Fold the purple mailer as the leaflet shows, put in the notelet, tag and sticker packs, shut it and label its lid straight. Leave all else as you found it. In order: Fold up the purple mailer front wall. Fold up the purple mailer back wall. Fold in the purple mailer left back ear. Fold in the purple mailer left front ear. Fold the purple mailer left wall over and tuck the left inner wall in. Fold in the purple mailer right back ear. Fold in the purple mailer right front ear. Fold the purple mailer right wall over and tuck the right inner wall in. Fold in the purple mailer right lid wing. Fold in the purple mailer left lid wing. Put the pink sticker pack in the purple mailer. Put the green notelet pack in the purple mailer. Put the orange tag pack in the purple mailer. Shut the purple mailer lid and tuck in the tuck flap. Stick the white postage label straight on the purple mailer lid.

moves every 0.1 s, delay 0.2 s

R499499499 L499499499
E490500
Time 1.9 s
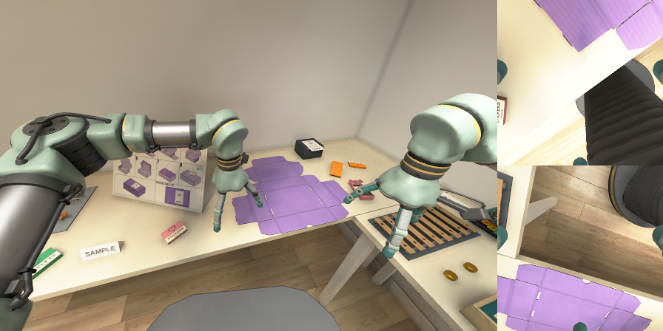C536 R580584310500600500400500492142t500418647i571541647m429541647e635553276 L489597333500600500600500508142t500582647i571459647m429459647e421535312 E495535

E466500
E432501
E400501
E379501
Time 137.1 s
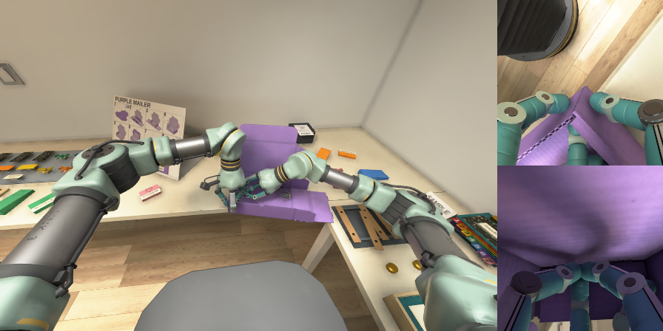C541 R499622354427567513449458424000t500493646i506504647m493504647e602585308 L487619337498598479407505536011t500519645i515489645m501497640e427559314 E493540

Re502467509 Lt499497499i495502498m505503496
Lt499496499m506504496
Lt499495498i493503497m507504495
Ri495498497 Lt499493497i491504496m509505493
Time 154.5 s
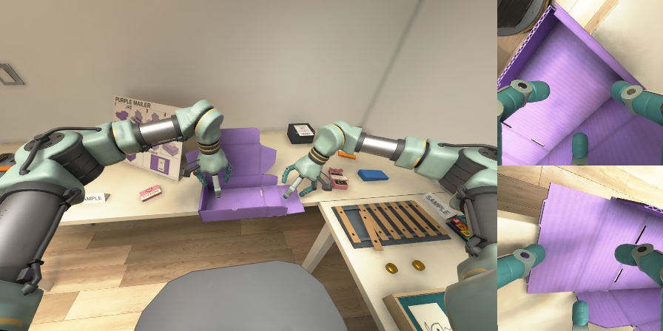C541 R541617352460592496409461515074t500454647i539523647m461523647e614556305 L476605347500600500405500530066t500541646i535479646m465480647e415549311 E493540

R498501519 L510545502500510500500
R497501518 L504547500
R497500515 L501541499
R497500512 L500531499
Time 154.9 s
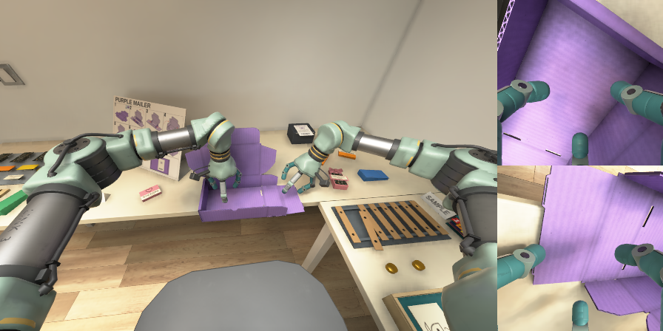C541 R541618358458591497411459519074t500454647i539523647m461523647e612558307 L480617348500600499410500543066t500541646i535479646m465480647e419556313 E493540

R498499509500500500500 L500524498
R498499506 L499517499
R499499504 L499510498
Lm499499501
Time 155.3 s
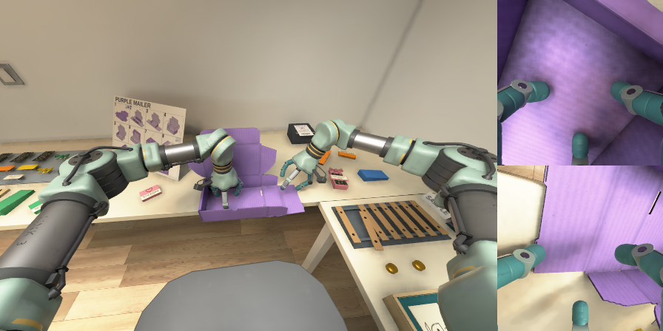C541 R540618362458591496411459519074t500454647i539523647m461523647e609558309 L481625348500600500410500543065t500541646i536480646m465480646e420562313 E493540

Li500499501
Lt500500501i500499502
Lm499498502
hold
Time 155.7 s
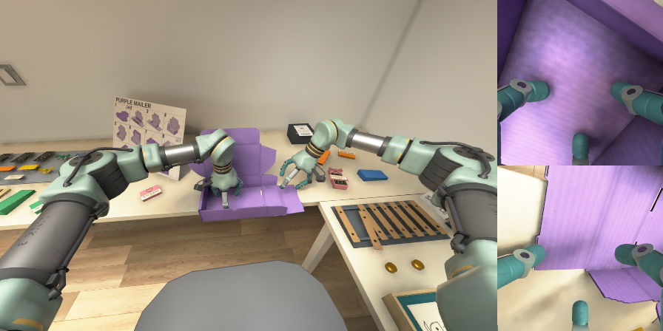C541 R540619363458591496411459519074t500454647i539523647m461523647e609558310 L481625349501600500410500543065t500541646i536480646m465480646e420562313 E493540

R494499499
R485500498 Lm498498502
R476500496 Lt500501500m498498501
R471501492 Li500499502
R475500485 Lm497497501
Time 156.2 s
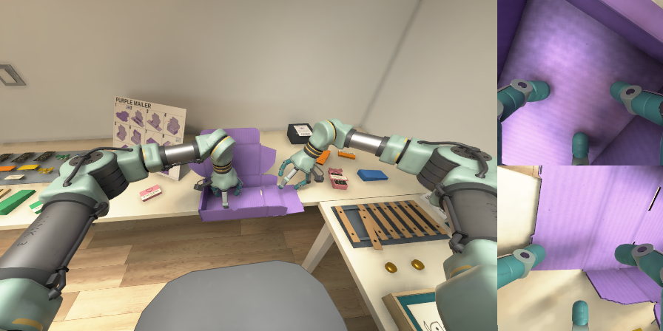C541 R537619363458591496411459519074t500454647i539523647m461523647e607558311 L481625349501600500410501543065t500541647i536480646m465480646e420562313 E493540

R483500476
R490499469501501499500 Li500498502
R491499466502501498500e510497493
R488500468504499495500m500500499e505492497 Li501498502
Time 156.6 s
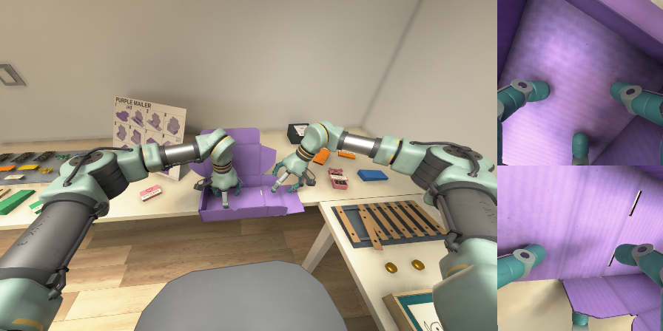C541 R531619357458591497411459519075t500454647i539523647m461522647e607559311 L481625349501600500410501543065t500541646i536480646m465480646e420562313 E493540

R485501474508495492500 Lt500501501m497496502
R484501481510491489500m502500499
R483501487511487488500 Lm496496502
R482501492510485487500 Lt500502500m496496501
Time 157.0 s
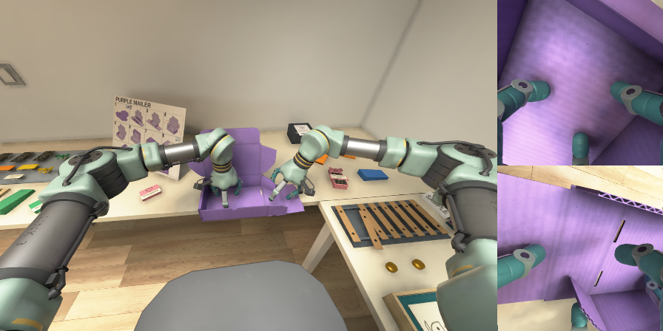C541 R527619349464593502407465513075t500454647i539523647m460522646e607555311 L480624349501600500410501543065t500541647i535480647m465480647e420561313 E493540

R478501496509484488500
R475501500507487490500m502501501
R473500503 Lm496495501
R477500503502496496500m502502501
